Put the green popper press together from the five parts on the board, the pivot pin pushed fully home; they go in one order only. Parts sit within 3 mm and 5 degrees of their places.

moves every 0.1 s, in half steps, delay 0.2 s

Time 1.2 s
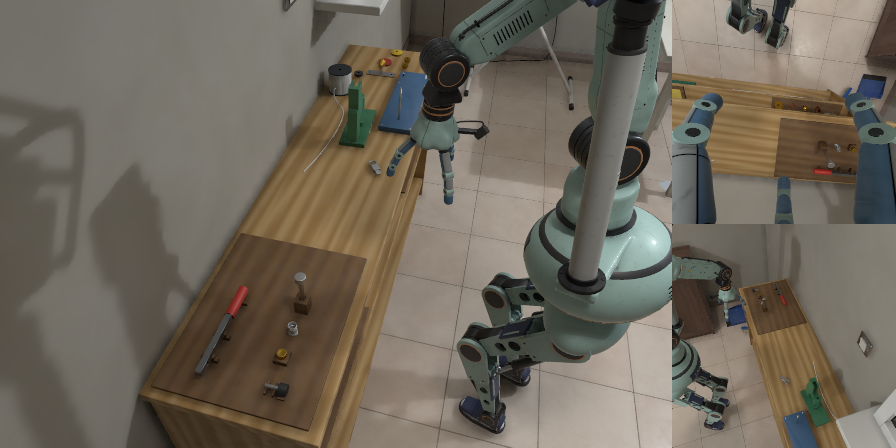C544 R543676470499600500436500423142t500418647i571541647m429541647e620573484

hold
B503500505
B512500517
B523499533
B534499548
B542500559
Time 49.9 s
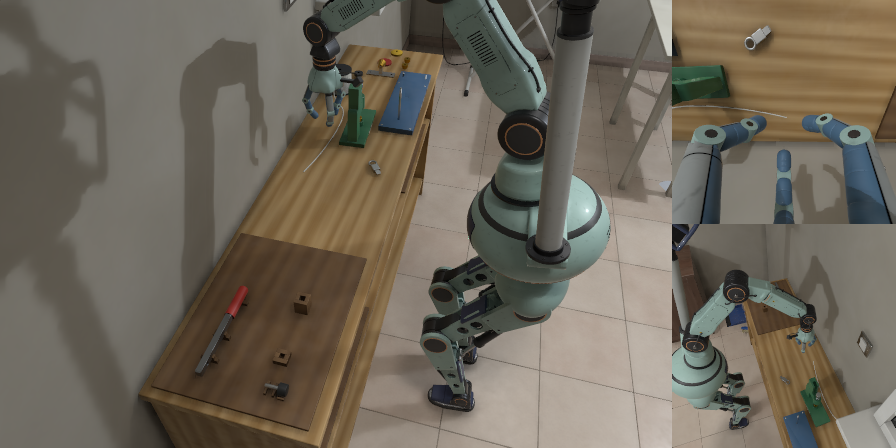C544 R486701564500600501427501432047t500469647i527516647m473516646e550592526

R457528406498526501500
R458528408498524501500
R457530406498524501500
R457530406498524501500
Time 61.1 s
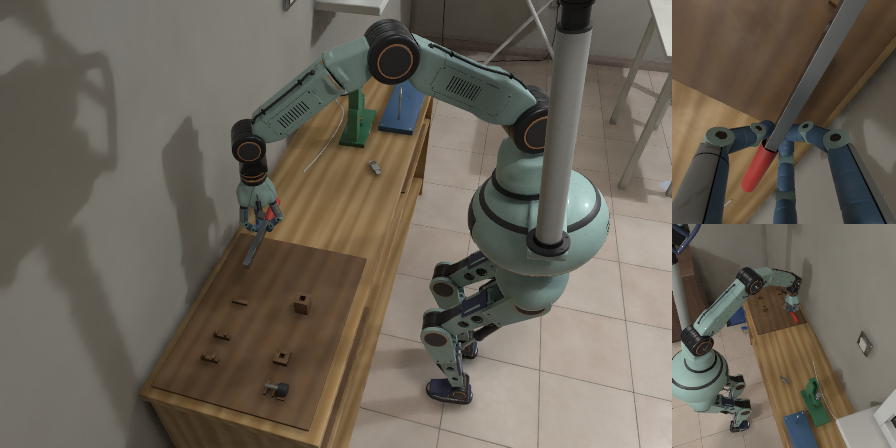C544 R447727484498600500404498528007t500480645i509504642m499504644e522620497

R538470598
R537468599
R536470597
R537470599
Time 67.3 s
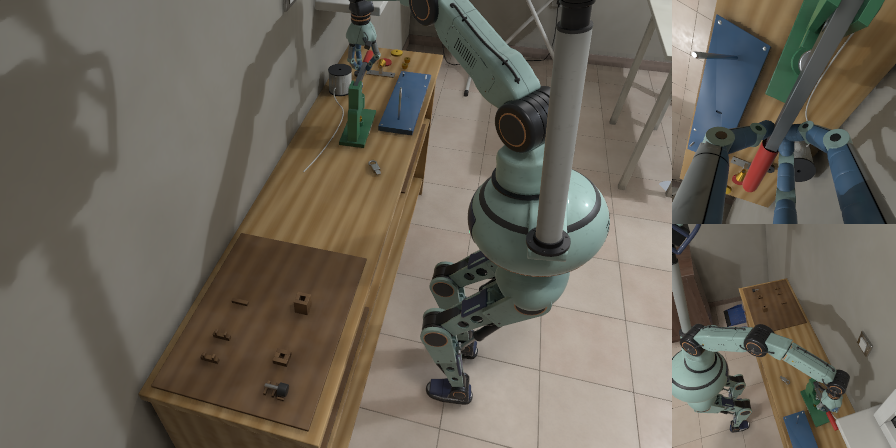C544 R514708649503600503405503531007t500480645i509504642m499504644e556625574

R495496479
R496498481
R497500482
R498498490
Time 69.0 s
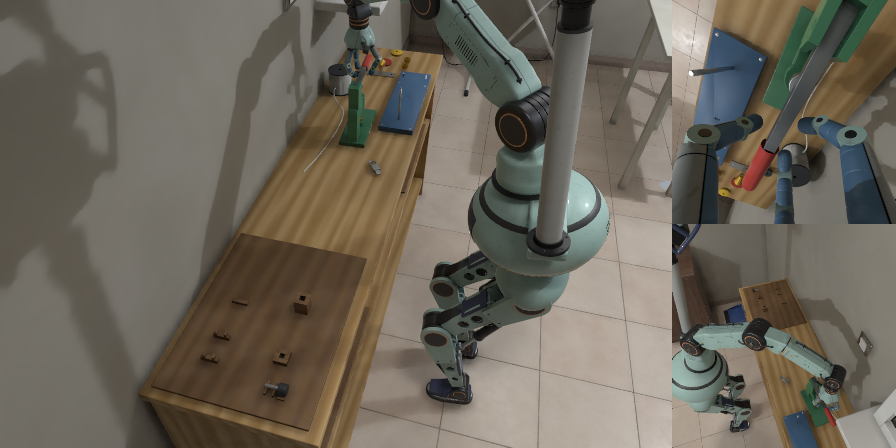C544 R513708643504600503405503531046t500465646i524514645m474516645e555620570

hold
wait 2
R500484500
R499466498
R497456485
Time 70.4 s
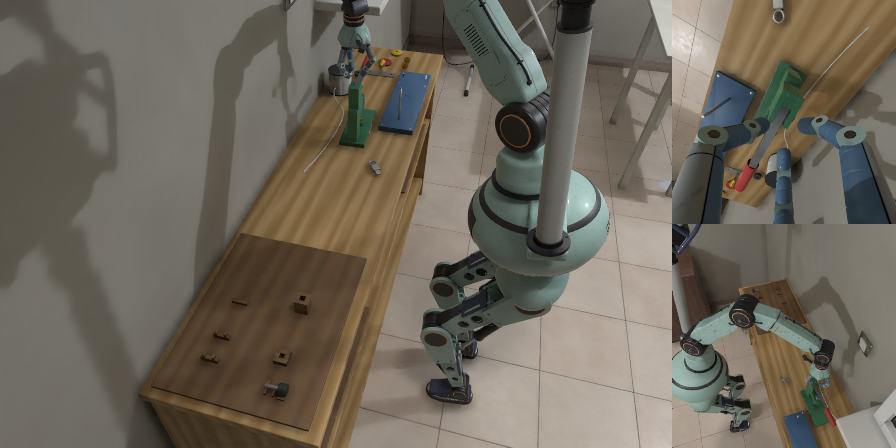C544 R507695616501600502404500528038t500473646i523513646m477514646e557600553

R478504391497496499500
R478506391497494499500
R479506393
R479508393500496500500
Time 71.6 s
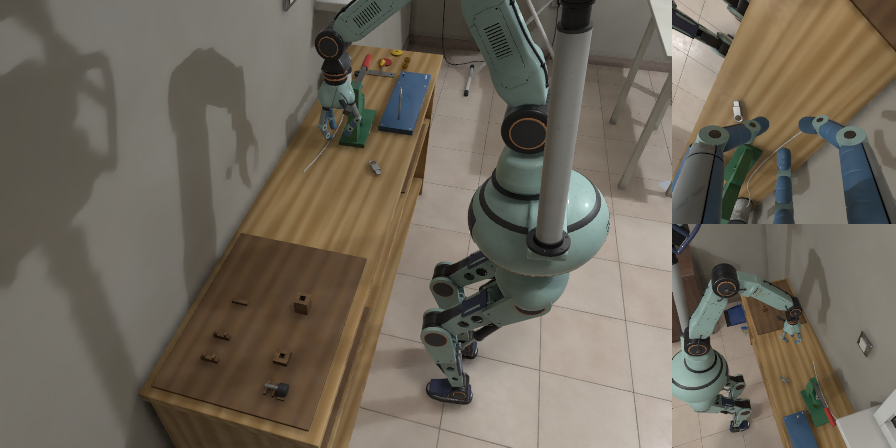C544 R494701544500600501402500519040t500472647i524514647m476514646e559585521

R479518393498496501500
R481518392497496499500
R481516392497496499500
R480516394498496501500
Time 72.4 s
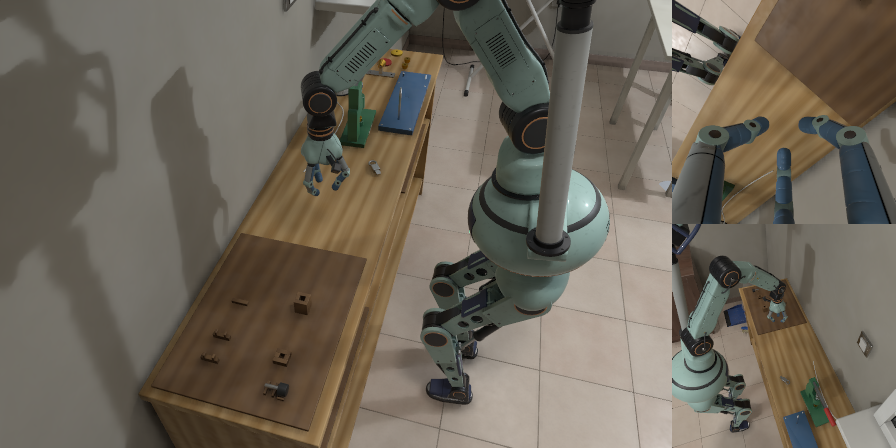C544 R485708497500600501401499512040t500472647i524514647m476514646e552587506

R482520396498496501500
R479518393498496501500
R479518393498496501500
R481520392498494501500
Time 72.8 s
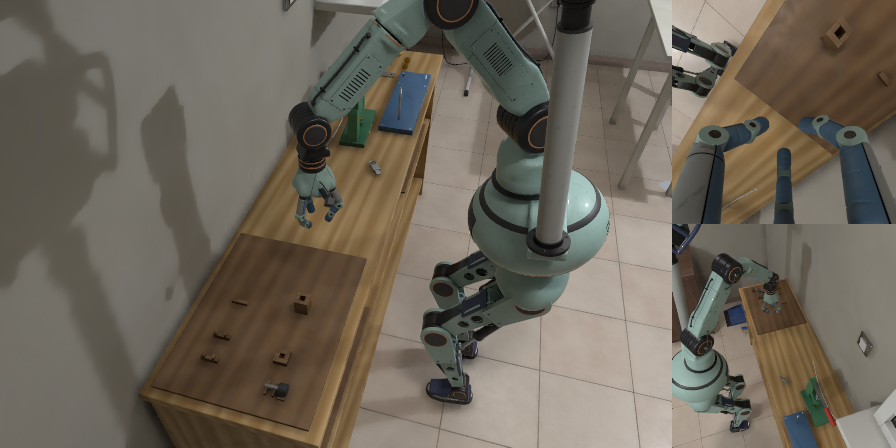C544 R482711476500600501400499509040t500472647i524514647m476514646e546592496

R482522393
R481522392497496499500
R480520394497496499500
R479522393498496501500
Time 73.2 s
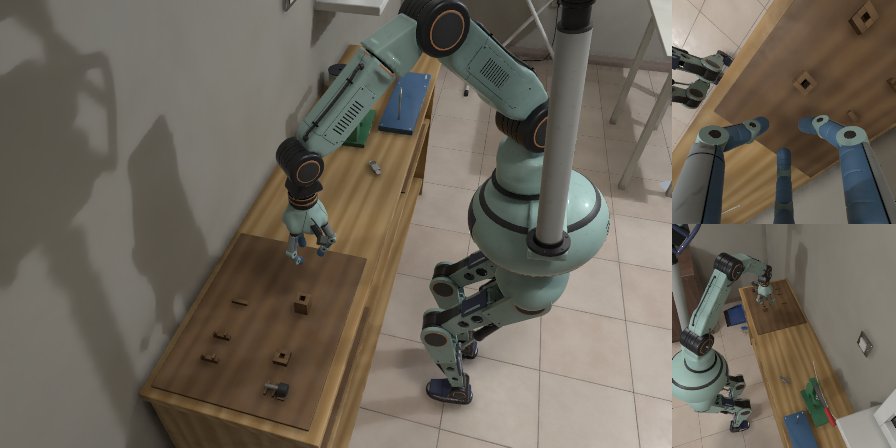C544 R477716450499600501400499506040t500472647i524514647m476514646e540600484

R481522392498494501500
R482522396
R480524394499496503500
R482526393504496512500
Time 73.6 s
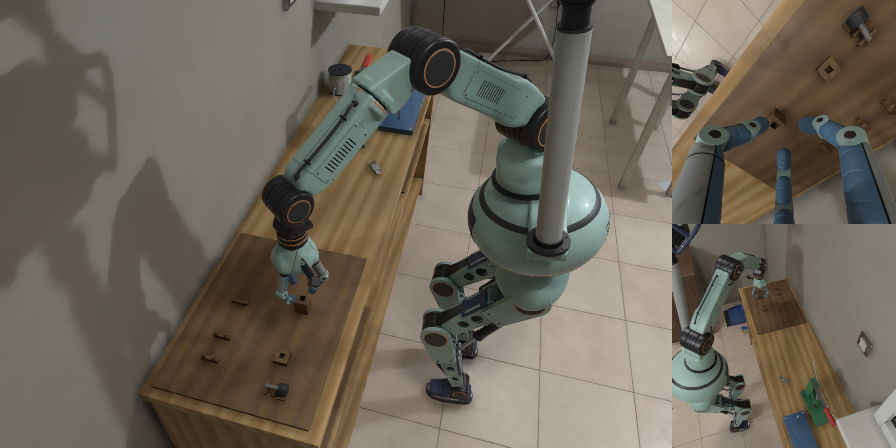C544 R473721426500600500400500502040t500472647i524514647m476514646e535611471

R485528394505496521500
R485530394505496525500
R484534397505496525500
R485542408506496523500
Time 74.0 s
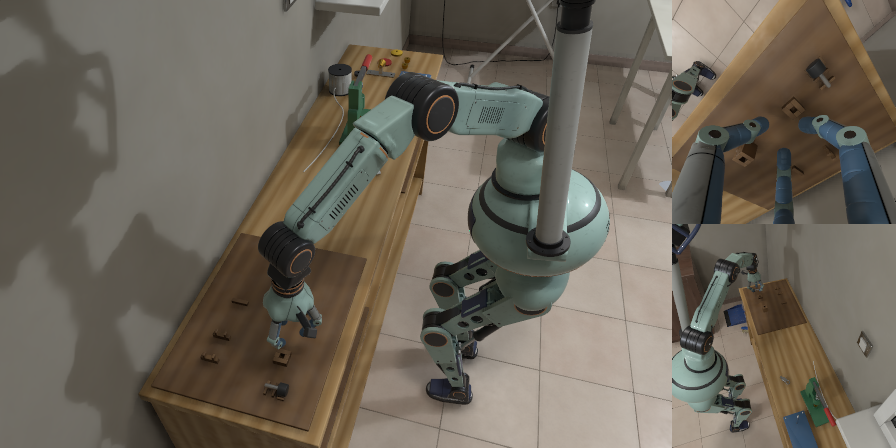C544 R469727403490599503400490499040t500472647i524514647m476514646e534626457

R486546427504496517500
R492540457502498510500
R495532482
R497514495
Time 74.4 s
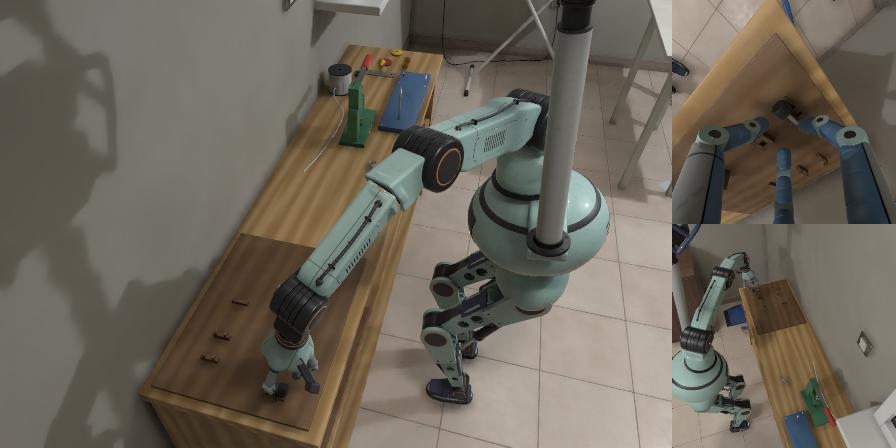C544 R466736385477597507403478496040t500472647i524514647m476514646e536644443

hold
hold
R500500500
R500502500
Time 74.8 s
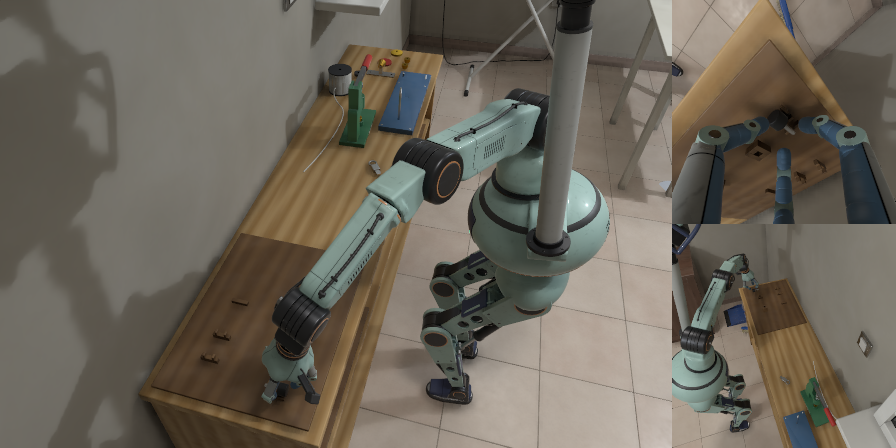C544 R466738384476597507403476496040t500472647i524514647m476514646e537650441

R500514500
R500526500
R500530500
R500530500t500505500i496497500m504498500
R500524500
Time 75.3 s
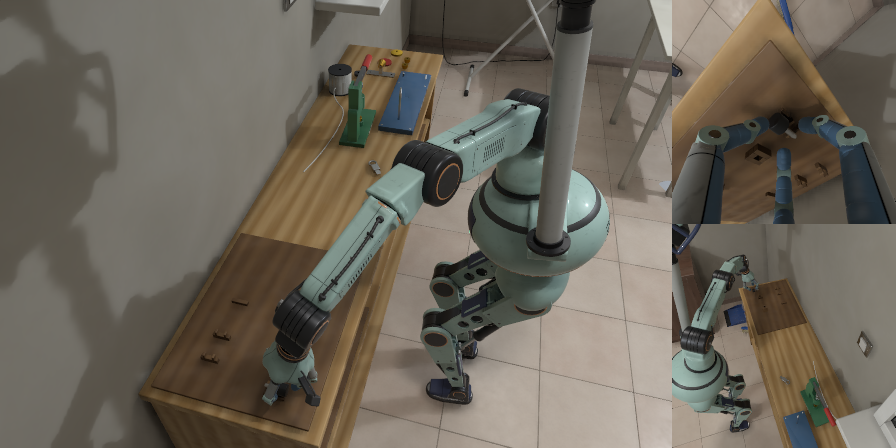C544 R466740384476597507403476496040t500472647i524514647m476514646e537652441

R500516500t500505500i496497500m504498500
Rt500505500i495498500m504498500
Rt500505500i495498500m504498500
Rt500505500i495498500m504497500
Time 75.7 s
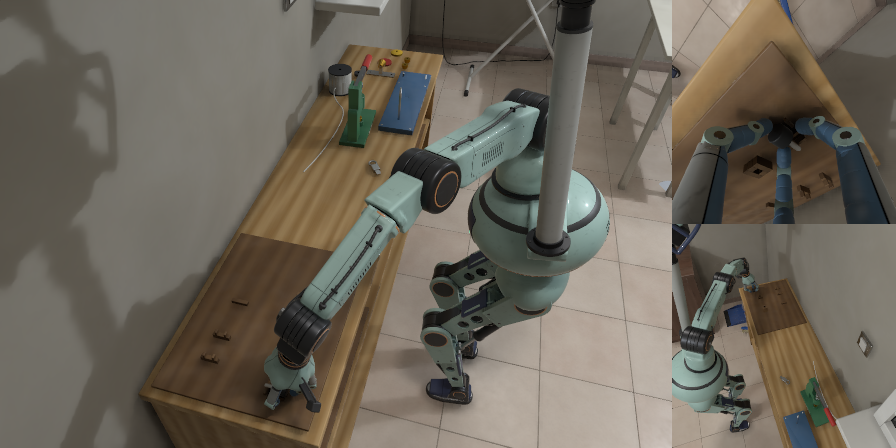C544 R466746384476597507403476496032t500476647i521512647m479512646e536655440

Rt500505500i496497500m504497500
Rt500501500i496497500m500499500
Ri496497500
Ri495497499m500500499
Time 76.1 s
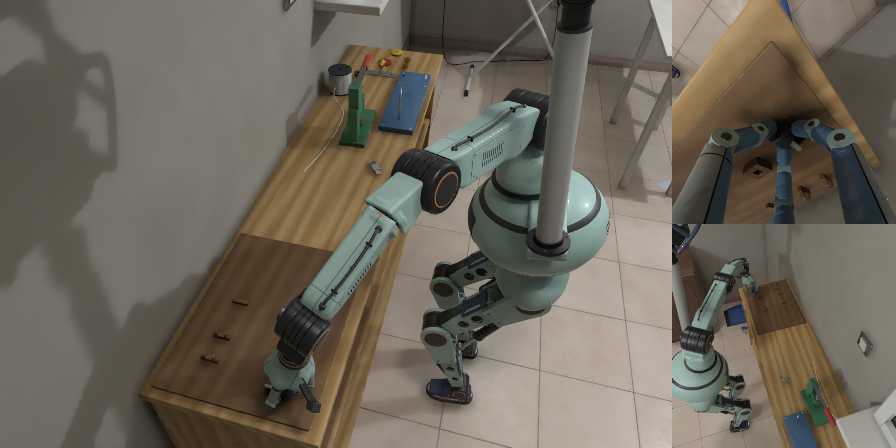C544 R466746384476597507403476496022t500482647i515509647m482510647e536655440

Rt500507497i494497496m509495496
Rt500512495i489494493m515492493
Rt500513494i489494492m516491492
Ri489494494m515491493
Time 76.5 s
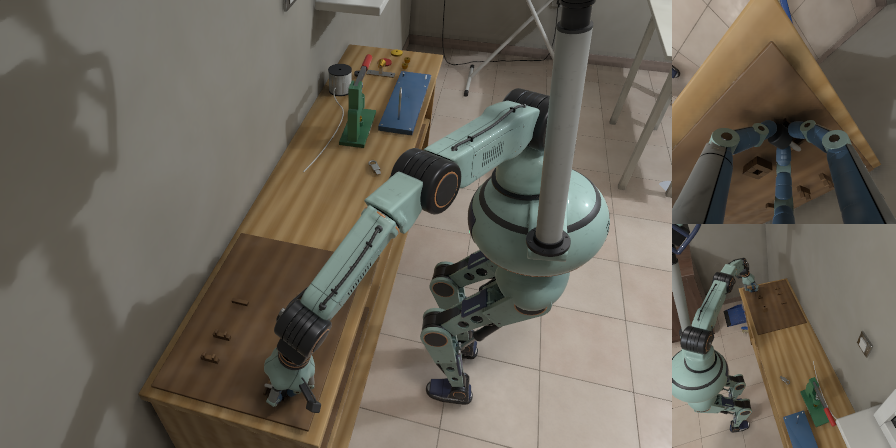C544 R466746384476597507403476496019t500482647i512507647m482510647e536655440

Rt500511495
hold
R500496500
R500488500
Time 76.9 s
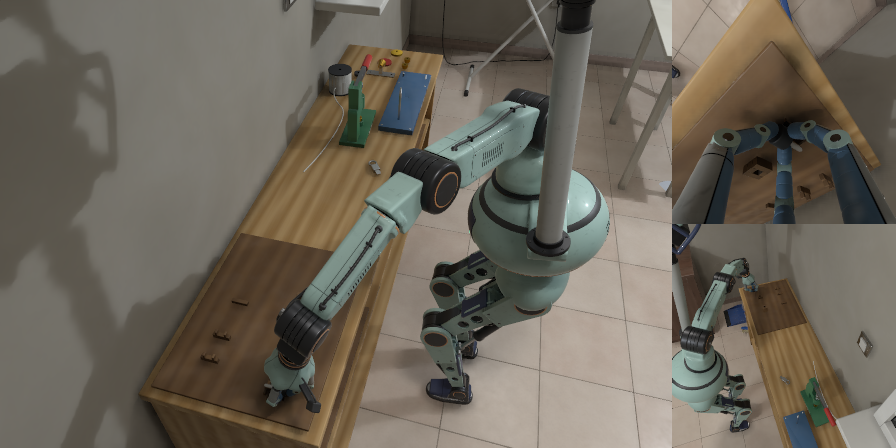C544 R466746384476597507403476496017t500484646i512507646m484510647e536655440

R500476500
R500468500
R500464500m514490492
R500470500
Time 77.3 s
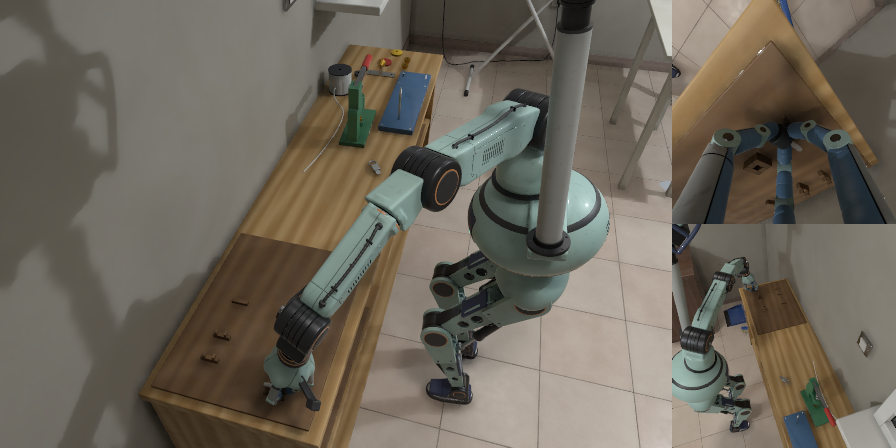C544 R466745384476597507403476496017t500484646i512507646m484510647e536653440

R500484500
R500494500
hold
hold
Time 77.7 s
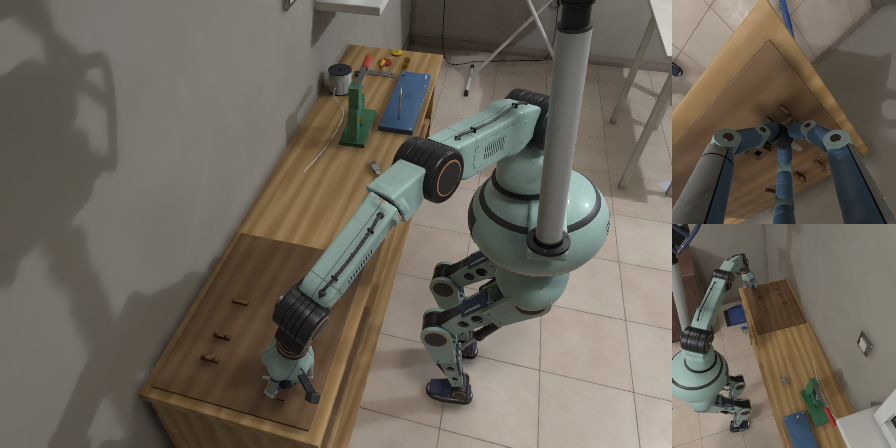C544 R466738384476597507403476496017t500484646i512507646m484510647e537649441

R501488509
R506478523499500498500i488494494m513489492
R515472550496500491500
R524472576495502482500
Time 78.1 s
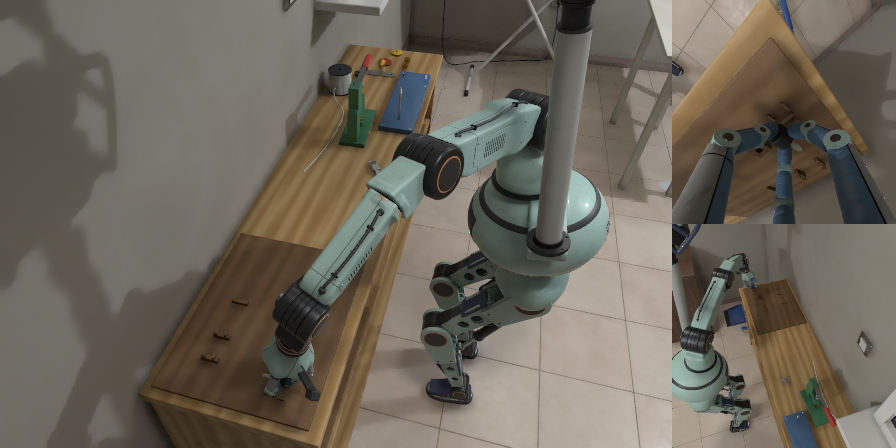C544 R466736385476597507403476496017t500484646i512507646m484510647e537647442

R527474596494502477500t500512495m515489492
R530478603495500475500t500513494i486493492m517488490
R530482603494500477500t500515493i485492491m518487489
R531484605495500482500t500515492i484491490m519487488
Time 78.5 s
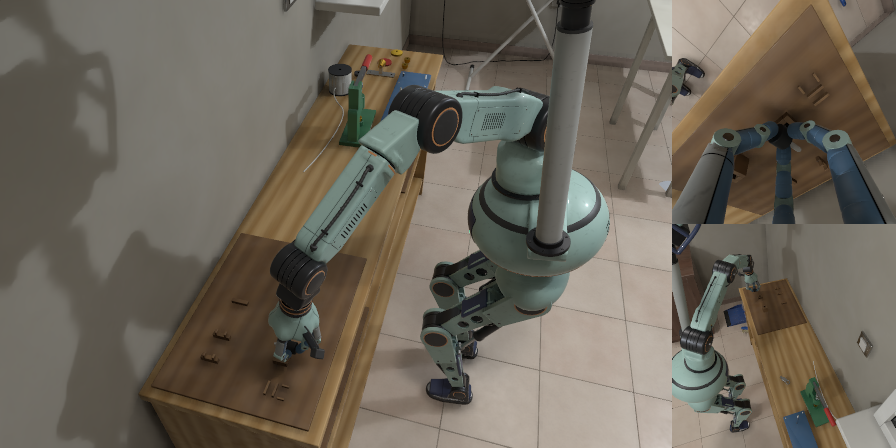C544 R472731402488599503401488497016t500484647i511507646m483509647e535629452

R532484607498500487500
R533484604
R532486602
R532488602
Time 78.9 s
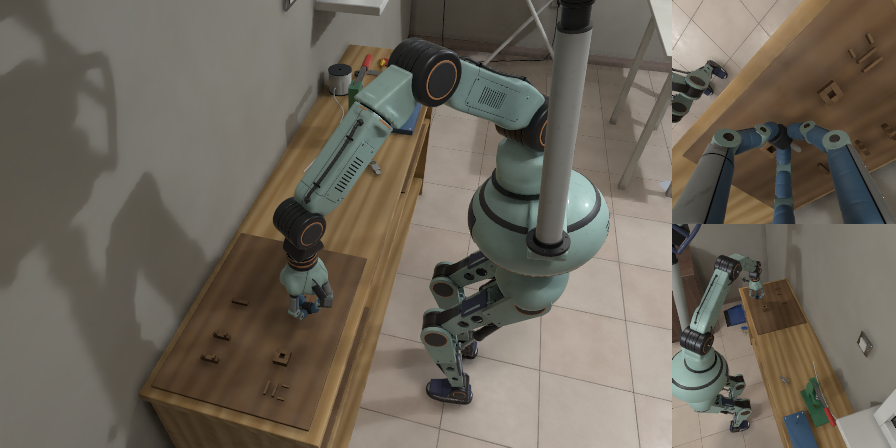C544 R478728422498600500400498498016t500484646i511507646m483509646e535615467

R533488604
R532488602
R532488602
R533488604
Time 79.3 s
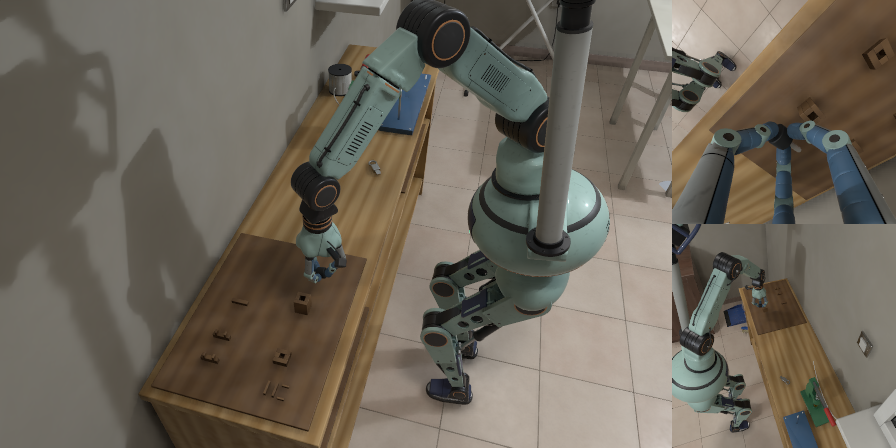C544 R486724447499600499400499497016t500484646i511507646m483509646e539602479

R535488603
R533488601
R532488602
R532488602502502499500
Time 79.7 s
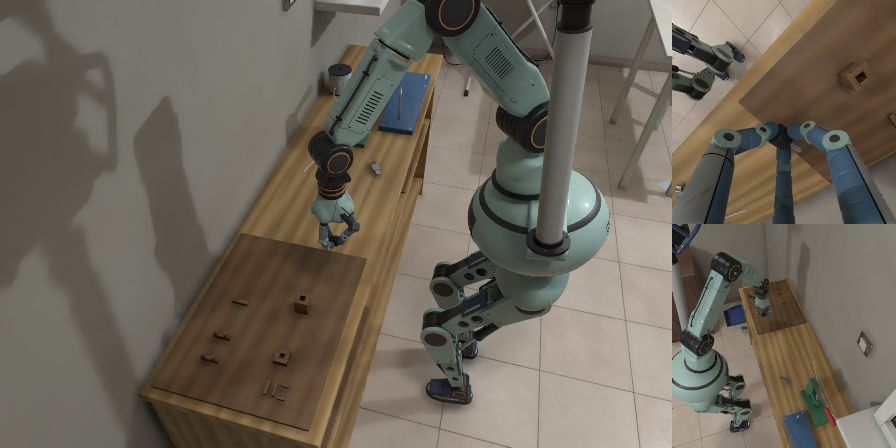C544 R492722467499600500400499497016t500484646i511507646m483509646e545594491

R532488602
R532488602
R533488604
R532490602
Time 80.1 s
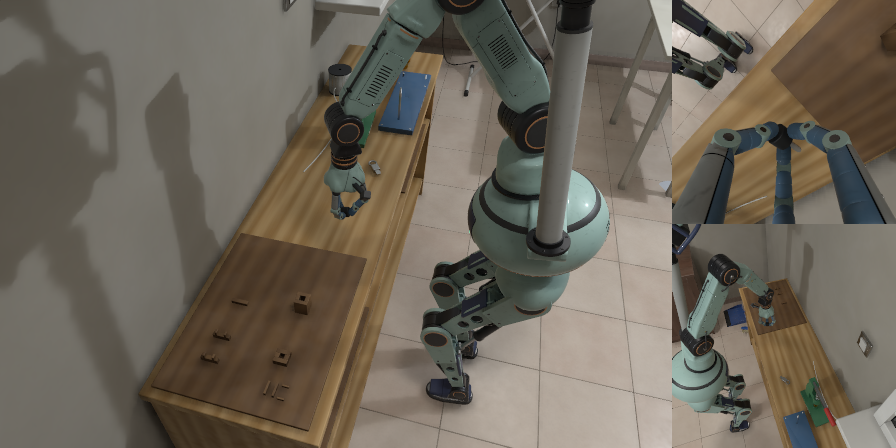C544 R500719492499600500400499498016t500484646i511507646m483509646e551588502

R532490602
R531488600
R532488602
R532490602
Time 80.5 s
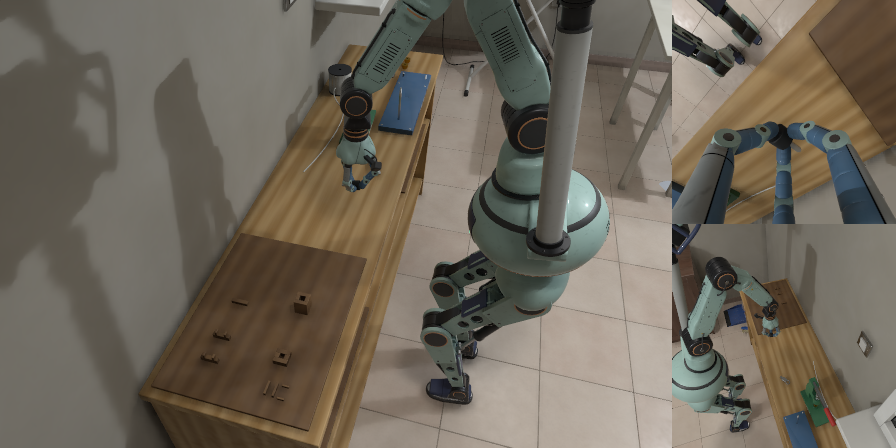C544 R507717514499600500400499498016t500484646i511507646m483509646e558584511

R530490603
R530488603500500500500
R530488603496500505500
R531488608490500510500
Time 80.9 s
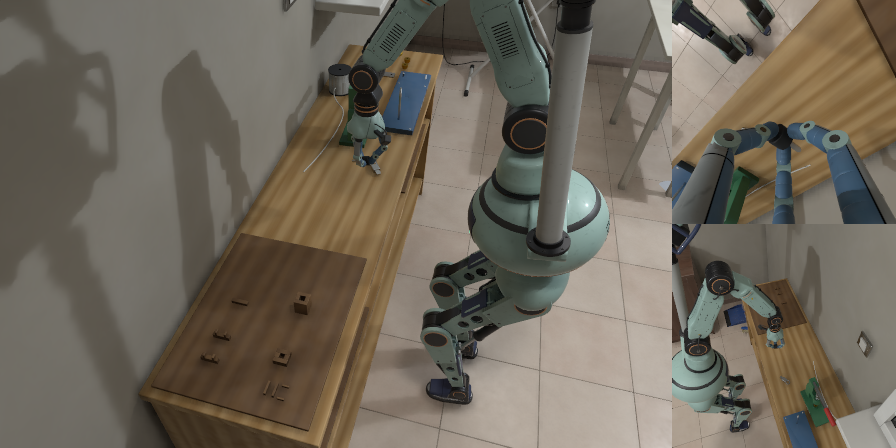C544 R514714537500600500400500498016t500484646i511507646m483509646e563582518

R531490605485500513500
R532490607483500514500
R531490605483500514500t499515492i485491491
R530490606483500514500
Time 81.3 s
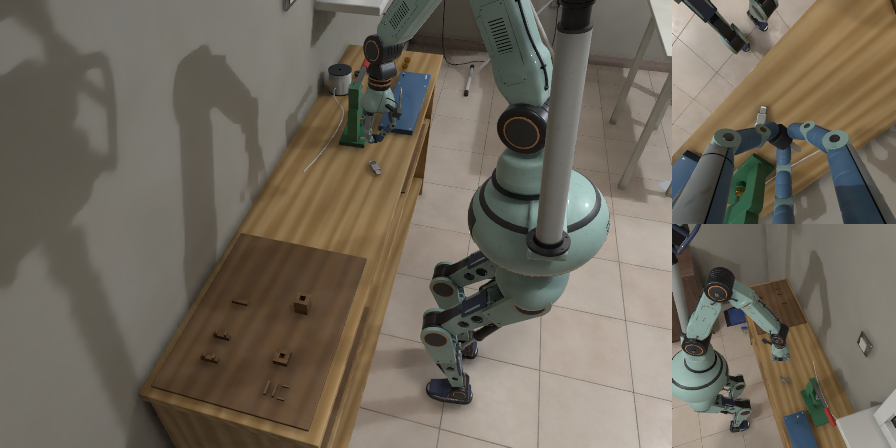C544 R521712560492599490400492499016t500484646i511507646m483509646e566582527

R530490606481500515500t499515492
R530490606481500515500t499515492
R528492607481500515500t499515492
R524492605481500515500t499515492i486492491
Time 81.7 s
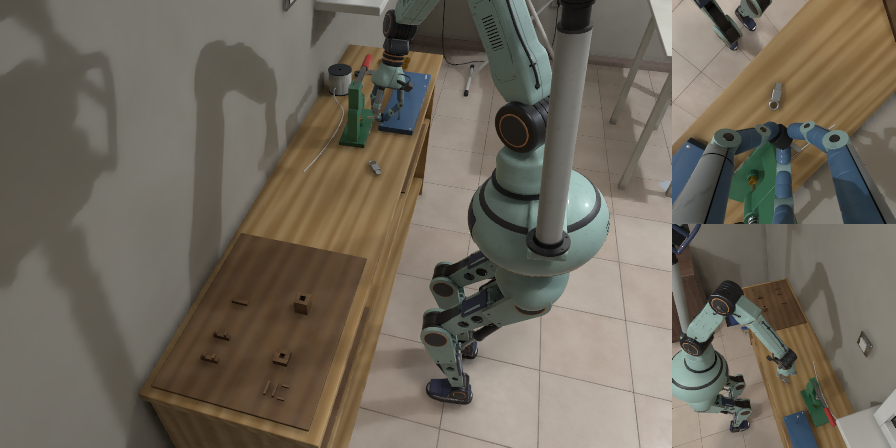C544 R527710582482595476402481501016t500484646i511507646m483509646e568587541

R518492600483502514500t499515492
R508492589486502512500t499515492
R491496567491500508500t499515493
R475498544t499515493
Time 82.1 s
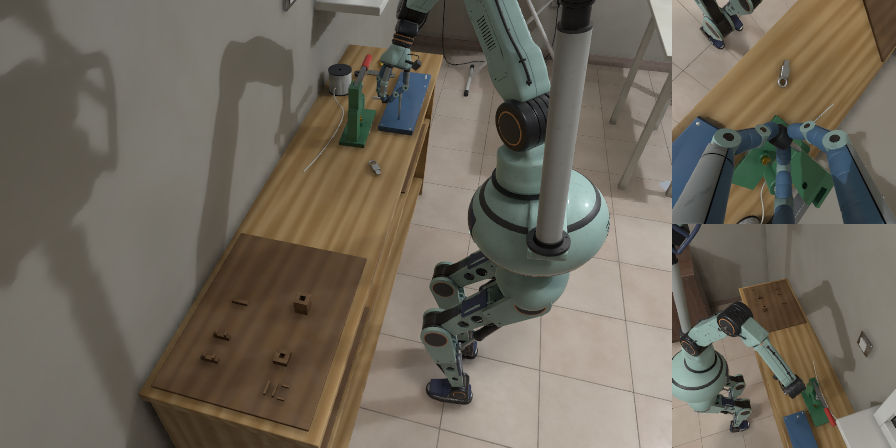C544 R532708604472589464404472506016t500484646i511507646m483509646e570597559

R470500523t499515493
R474500511t499515492
R483500504t499515492
Rt499515492i486492492
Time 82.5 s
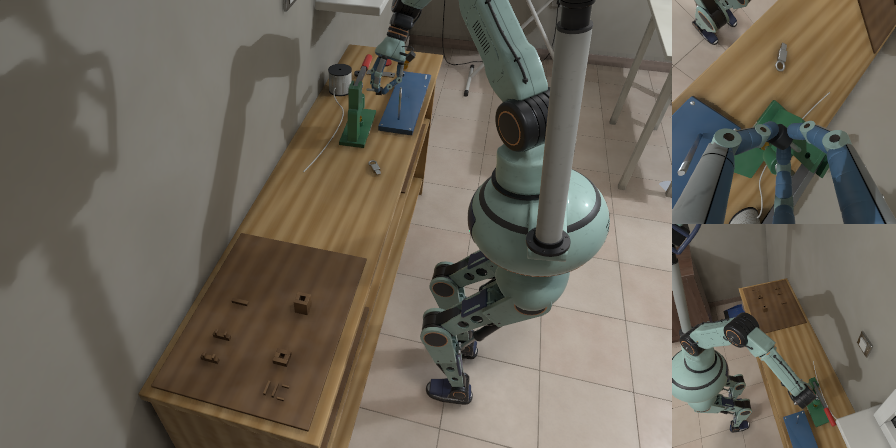C544 R527707613470587461405470506016t500484646i511507646m483509646e570605568

Rt499515492m520487488
Rt499515493
Rt498515493
R496498501501498502500t498515493
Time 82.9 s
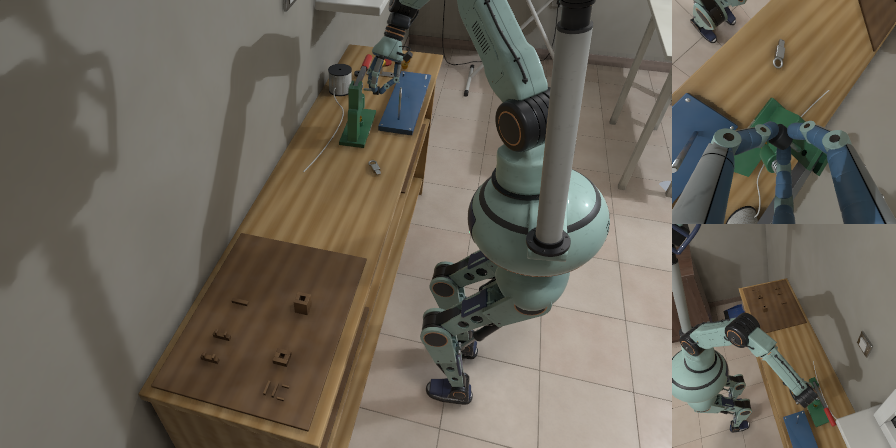C544 R525707613470587461405469506016t500484646i511507646m483509646e569606568

R494498502t498515492i487492492
R492500503500498500500t498515492
R492500503t498515492
R491500501t498515492
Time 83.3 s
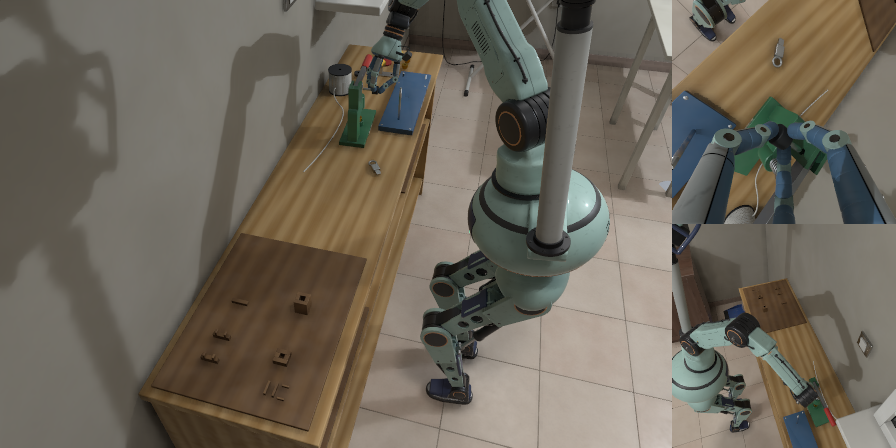C544 R524707613469587461405469505016t500484646i511507646m483510646e568606568

R491500501t498515492
R490500502t498515492
R488500504t498515492
R488500504t498515492
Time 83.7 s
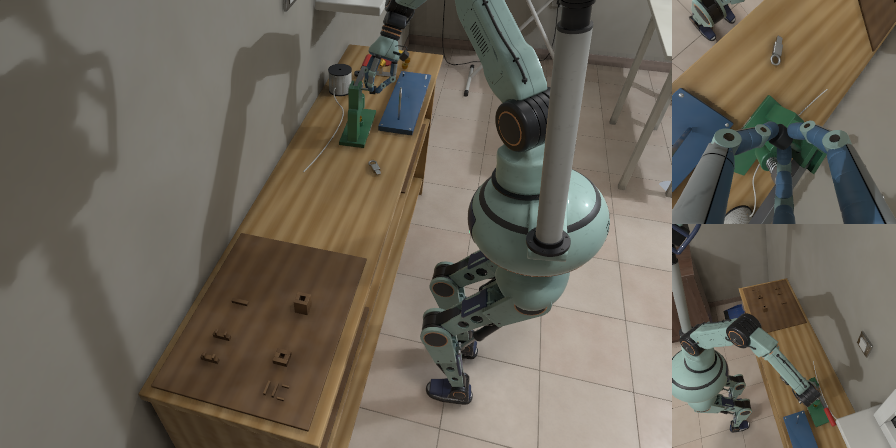C544 R522707613470587461405469505016t500484646i511507646m484510646e568607568

R488500504t498515492
Rt498515492
Rt498515492
Rt498515492
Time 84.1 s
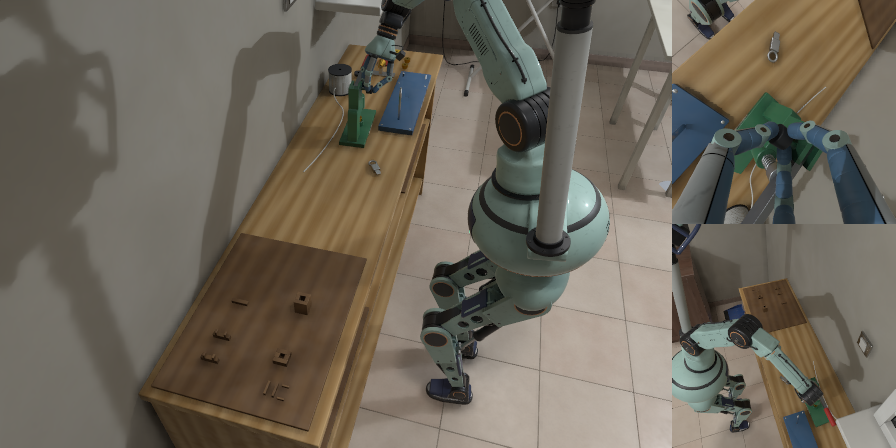C544 R520707614470587461405469505016t500484646i511507646m484510646e566608569

Rt498515492
Rt499511494i490494494m515489491
Rt500504498i497498498m505496497
R501500502t500499500i501501500m499501500
Rt500497500i503502500m497502500
Rt500496500i504502500m497502500
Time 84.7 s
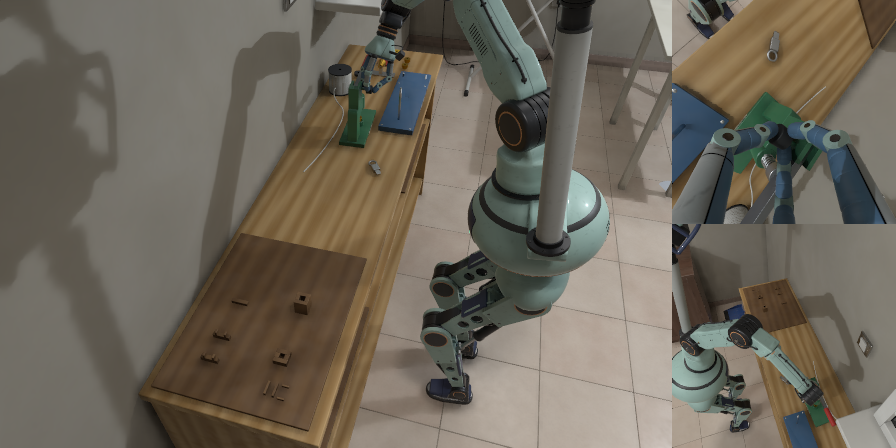C544 R520707614470587461405469505018t500483646i512507646m483510647e566608569

Ri503502500
Rm498501500
Rm498501500
R504496502
R506490505
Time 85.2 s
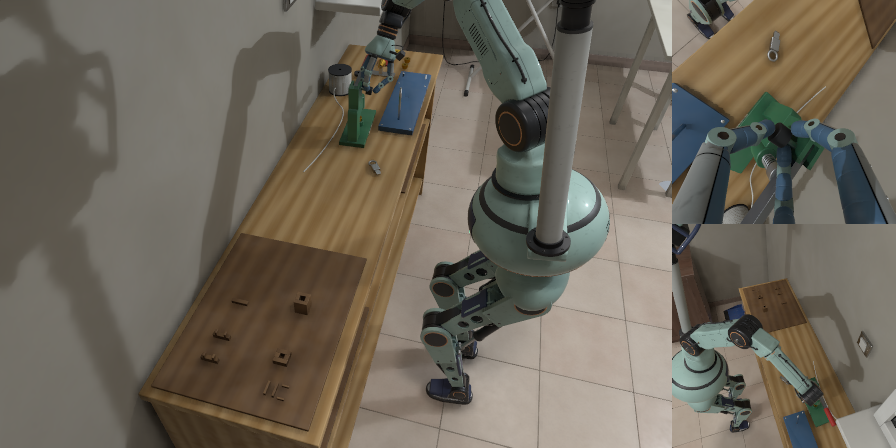C544 R520707614470587461405469505025t500479646i516509646m480511646e566608569

R507486507t500499500i502501500m501500500
R507484507m502499500
R516490501i503501500
R524496496
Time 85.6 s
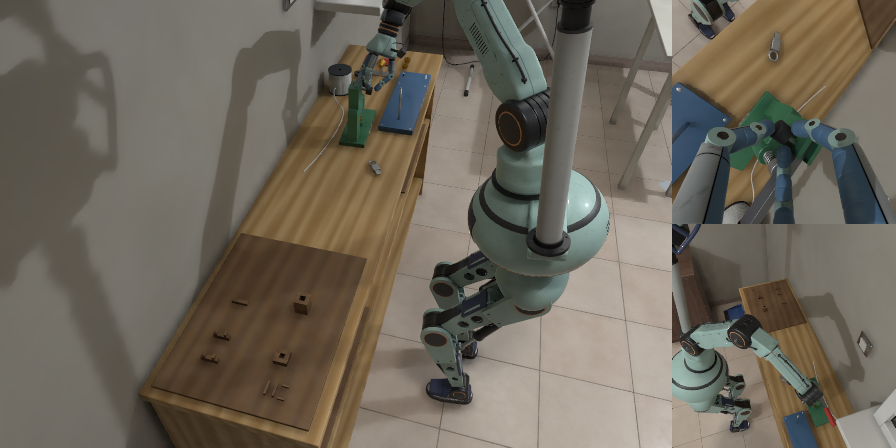C544 R521705615470587461405469505027t500479646i516510646m479512646e567608569

R532500490
R534504486
R528512481
R516518477
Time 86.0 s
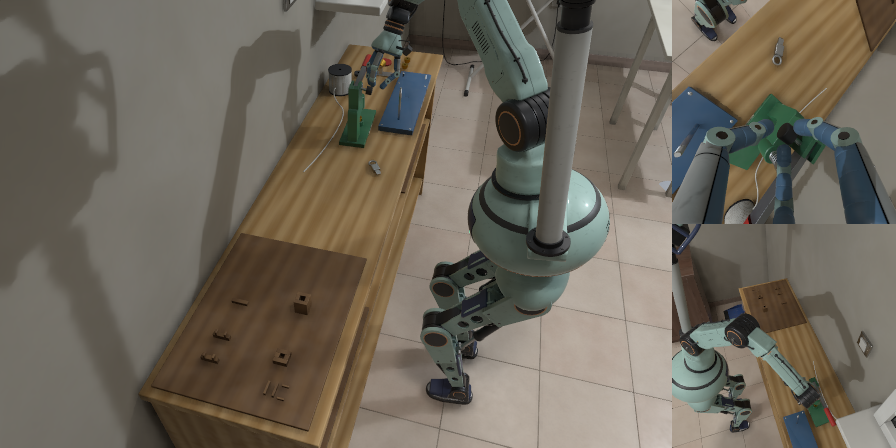C544 R526704615469587461405469505028t500478646i519511646m481511646e569605568

R505516475
R497514475
R493506486
R489500498
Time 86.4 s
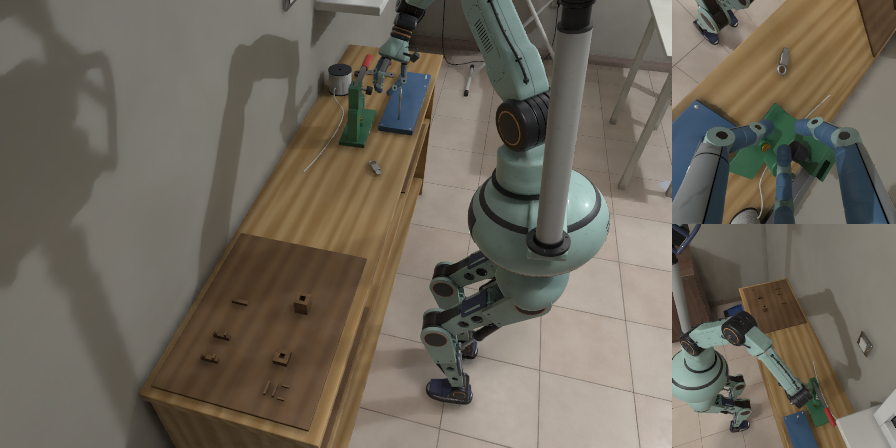C544 R530707610469587461405469505028t500478646i519511646m481511646e571603566

R488498504
R488498504
R488496504
R490498502
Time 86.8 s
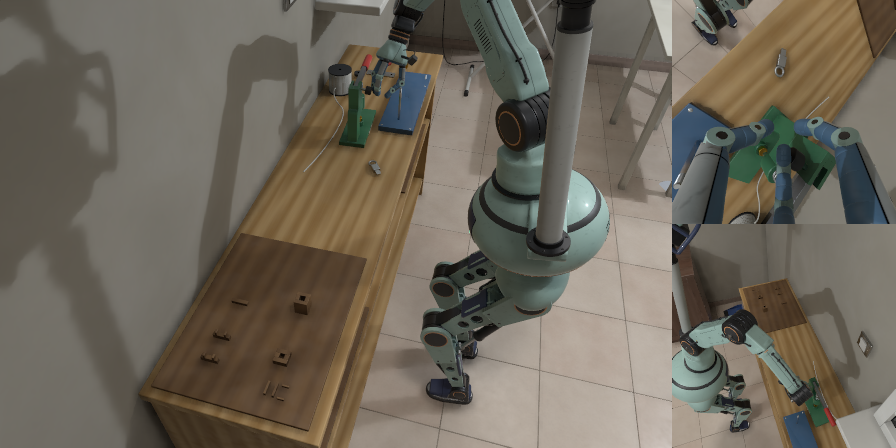C544 R528708608470587461405469505028t500478646i519511646m481511646e570603565

R490500502
R490500502
R491500501
R494500502
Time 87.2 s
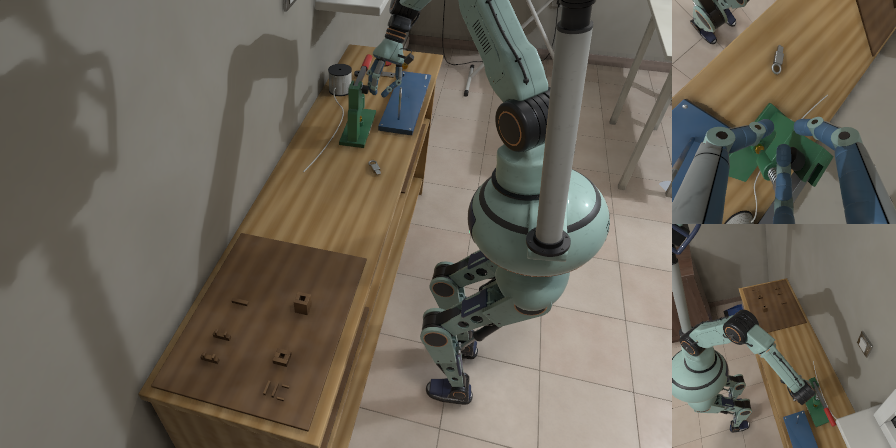C544 R525707609470587461405469505028t500478646i519511646m481511646e569603566

hold
R497502499m500502501
hold
Rm499503501
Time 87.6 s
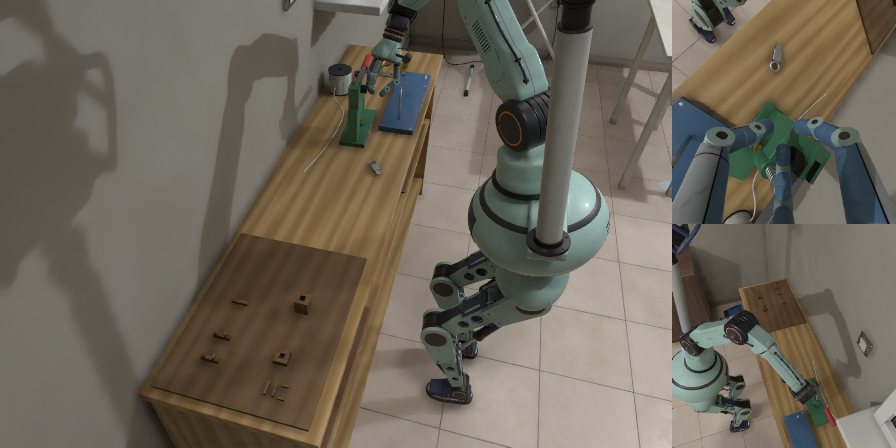C544 R524707610470587461405469505027t500478646i519511646m481509646e568604566

R499500498m499504501
R506498498
R515496497m499504501
R528486498
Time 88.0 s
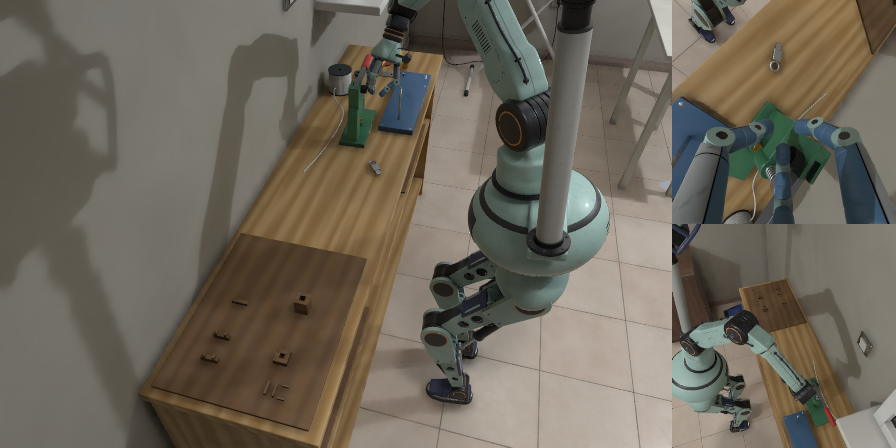C544 R524707610469587461405469505027t500478646i519511646m482509646e568604566

R539474500m500499500
R550458502
R555446506t500494500i505503500m495501499
R551444506t500482500i515509500m485508499
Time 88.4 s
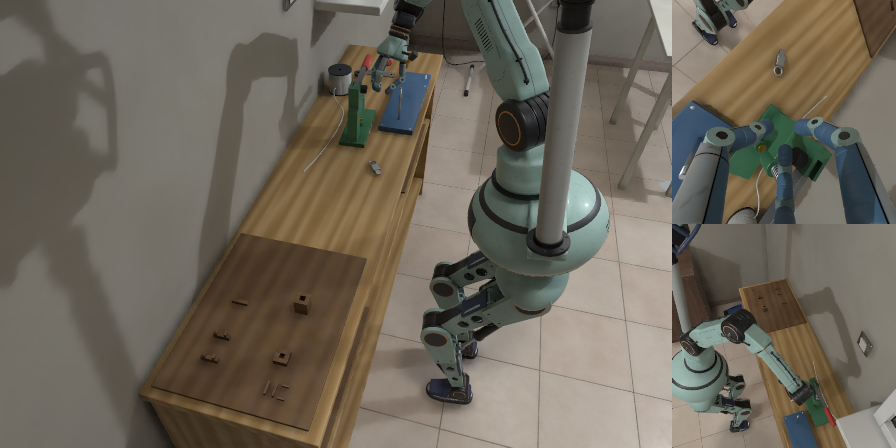C544 R529704609469587461405469505028t500478646i519511646m481513647e571601564

R542450508t500482500i516510501m484509500
R528464505t500487500
R517478503
R508490502i502501500
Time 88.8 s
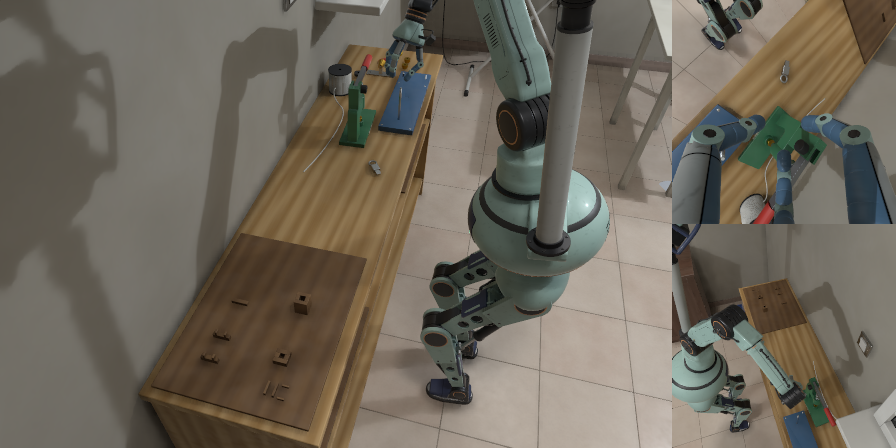C544 R540693611469587461405469505054t500464647i530517646m470517647e577595561

hold
hold
hold
hold
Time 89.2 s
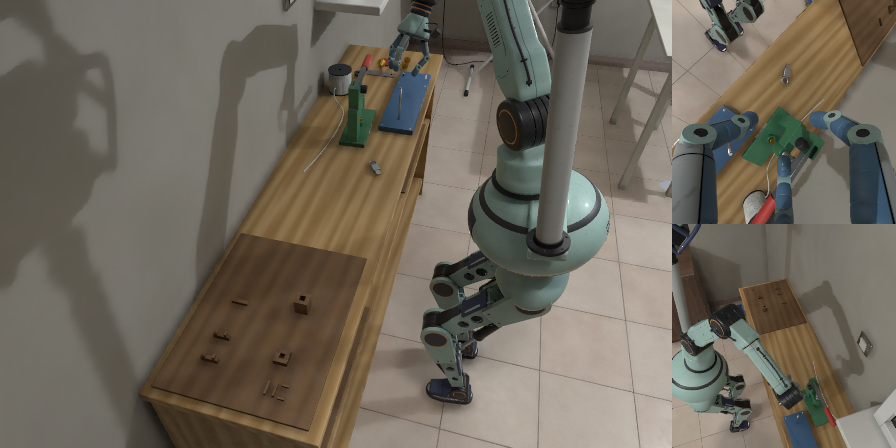C544 R543690611470587461405469505066t500459647i535521647m465521647e578594560

hold
hold
hold
hold
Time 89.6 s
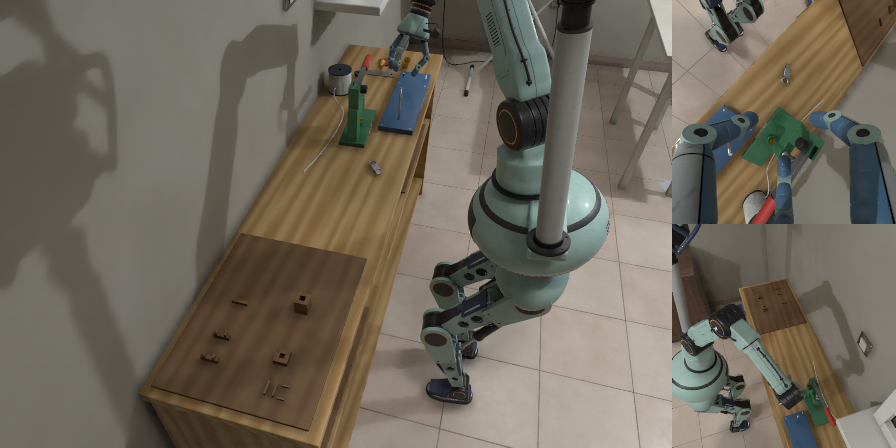C544 R543690611470587461405469505066t500459647i535521647m465521647e578594560

hold
hold
hold
hold
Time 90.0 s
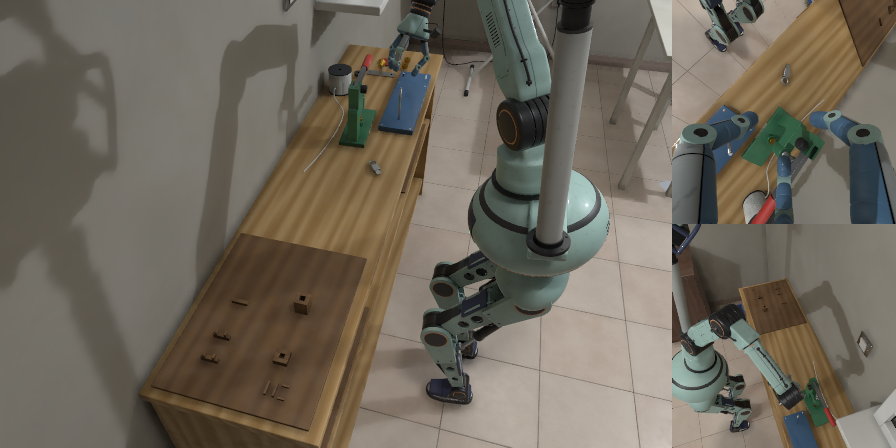C544 R543690611470587461405469505066t500459647i535521647m465521647e578594560

done
